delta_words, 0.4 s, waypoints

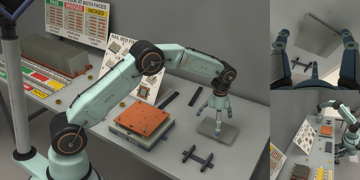R 332 789 897, 0 100 0, 79 0 -61, 142, tips 0 -82 147, 71 41 147, -71 41 147. Base. Camera 853, -2 56 83, 100 4 0

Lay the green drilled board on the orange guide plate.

R left 3 down 40 away 1 tipaway 0i500500500m499500500
